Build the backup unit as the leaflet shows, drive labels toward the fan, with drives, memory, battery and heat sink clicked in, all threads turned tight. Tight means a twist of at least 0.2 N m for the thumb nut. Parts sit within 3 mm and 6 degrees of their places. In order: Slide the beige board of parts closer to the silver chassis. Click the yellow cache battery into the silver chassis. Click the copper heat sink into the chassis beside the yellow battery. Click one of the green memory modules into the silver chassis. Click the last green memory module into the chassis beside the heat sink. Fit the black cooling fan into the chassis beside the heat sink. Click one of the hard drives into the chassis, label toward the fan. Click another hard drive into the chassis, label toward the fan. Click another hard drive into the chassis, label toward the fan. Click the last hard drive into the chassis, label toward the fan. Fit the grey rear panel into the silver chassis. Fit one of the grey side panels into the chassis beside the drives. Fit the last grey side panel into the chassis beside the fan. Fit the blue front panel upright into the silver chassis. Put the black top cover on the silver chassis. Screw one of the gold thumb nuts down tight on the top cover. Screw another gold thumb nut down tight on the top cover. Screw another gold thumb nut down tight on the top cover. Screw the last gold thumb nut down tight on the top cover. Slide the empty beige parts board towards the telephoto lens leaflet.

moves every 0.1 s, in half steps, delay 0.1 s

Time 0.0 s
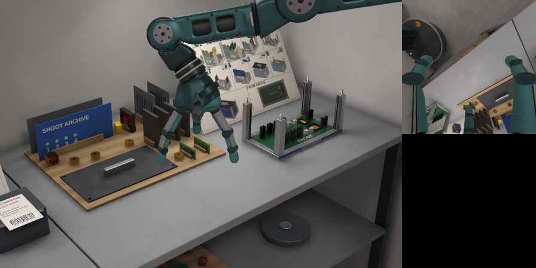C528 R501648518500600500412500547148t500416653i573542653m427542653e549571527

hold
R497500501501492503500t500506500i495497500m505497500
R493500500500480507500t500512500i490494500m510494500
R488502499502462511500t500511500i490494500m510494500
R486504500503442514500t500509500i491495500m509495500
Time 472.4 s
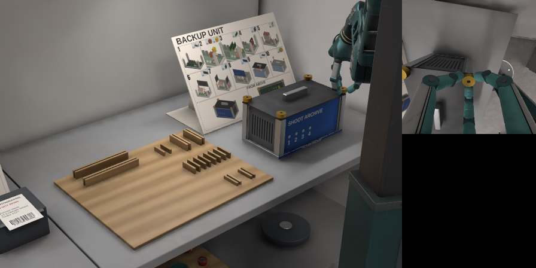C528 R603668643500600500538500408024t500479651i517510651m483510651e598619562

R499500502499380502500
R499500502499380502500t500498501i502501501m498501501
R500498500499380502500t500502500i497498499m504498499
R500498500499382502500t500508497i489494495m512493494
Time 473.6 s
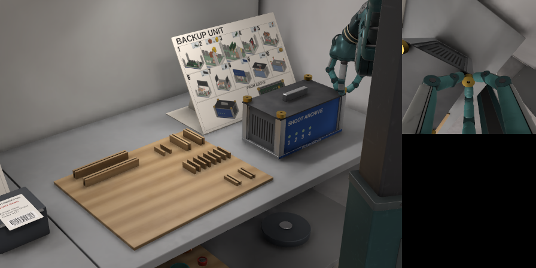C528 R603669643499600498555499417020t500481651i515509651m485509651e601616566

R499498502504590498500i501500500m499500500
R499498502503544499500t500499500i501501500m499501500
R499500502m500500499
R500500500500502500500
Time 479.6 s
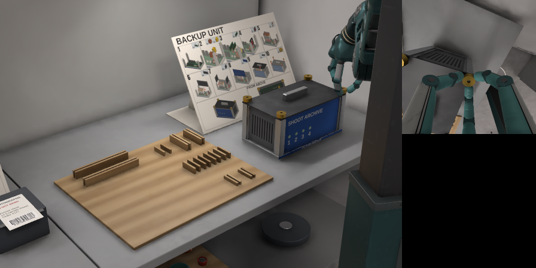C528 R603669643500600500565500424024t500479651i518510651m483510651e601616565

R502498501500380500500t500497501i502501501m498501501
R500498500500380500500t500503499i494497498m506497498
R499500502499382502500t500510496i486492493m514492493
R499500502499410502500t500515493i480489488m520489488
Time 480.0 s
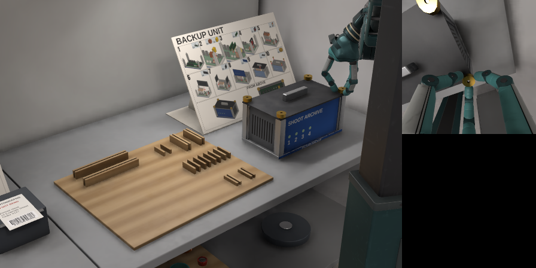C528 R603669643501600500599499487023t500479651i517510651m484509651e605610575

R499498502499454502500t500513494i482489489m518490489
hold
hold
R497498501500508500500
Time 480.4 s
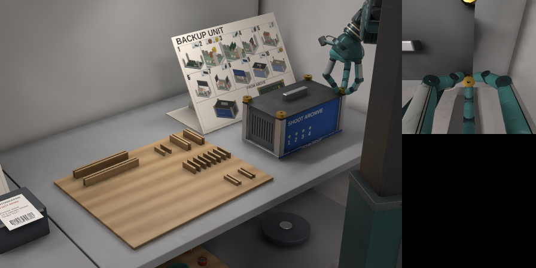C528 R603669643500600500598500518020t500481650i515509651m485509650e606603582

R499498502500546500500
R500498500501590498500
R500498500501616498500
R498498499500620500500
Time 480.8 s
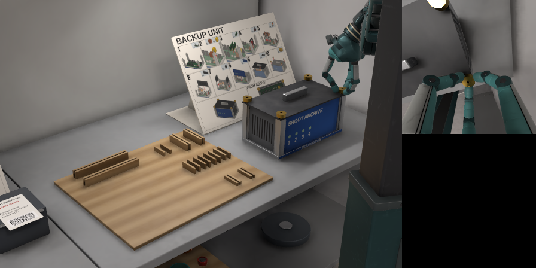C528 R603669643500600500597500477020t500481650i515509650m485509650e605608577

R500498500500618500500
R500498500500618500500t500509496i487493493m513492493
R500498500501618498500t500503499i495497498m505497498
R499498502503604499500t500499500i501500500m499500500
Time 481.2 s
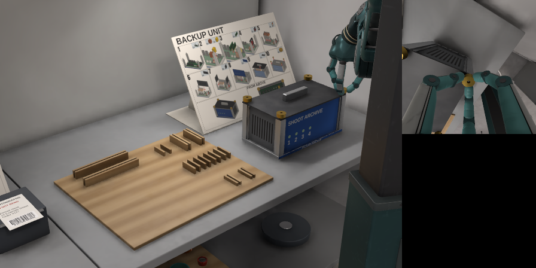C528 R603669643499600499548499412020t500481650i515509651m485509651e601617565

R499498502503528499500
R500500500500442500500
R500502500498392499500
R502502501500380500500
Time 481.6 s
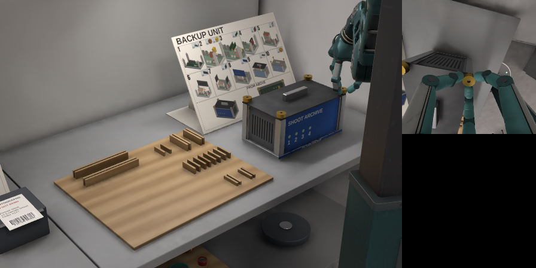C528 R603668643501600499554499416024t500479651i517510651m483510651e600617564

R500500500499378502500
R500500500499380502500t500497502i501501501m499501501
R500500500499380502500t500503499i494496498m507496497
R498500499499396502500t500510496i486492493m515491493
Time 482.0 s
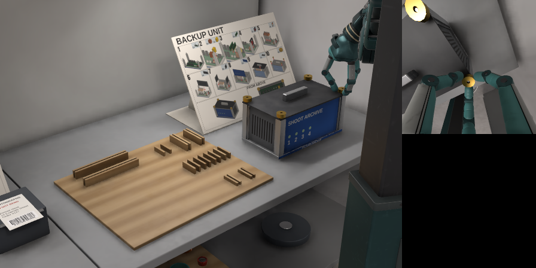C528 R604669643501600500599499485024t500478652i517510651m483510651e605608576

R498498499498472503500t500516493i481489489m520488489
R498498499499558502500m519489489
R497498498500608500500i484491490
R497498498500620500500t500512494i486492492m517490490
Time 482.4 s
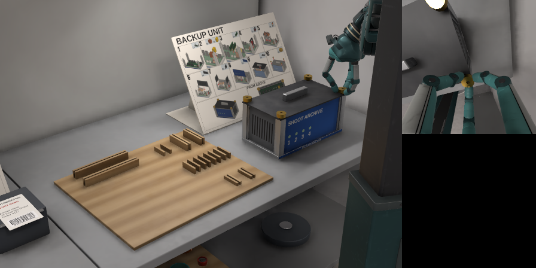C528 R604669643501600500594499467020t500480651i514508650m484509651e604611573

R498498499500618500500t500513494i484491491m519489489
R498498499500618500500t500510496i487493493m514492492
R497498501503620499500t500503499i495497498m505497498
R497498501503604499500t500499500i501500500m499500500
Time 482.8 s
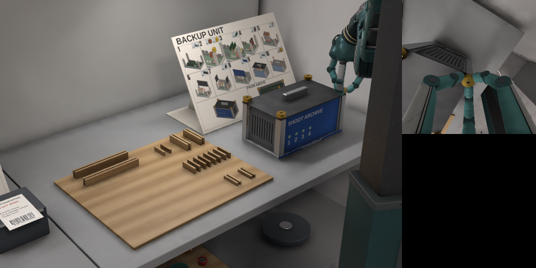C528 R603669643500600499548499412020t500480651i515508651m484509651e601617565

R497498501503526499500t500499500
R499500502500440500500i500500499
R502502501498392499500
R502502501500382500500
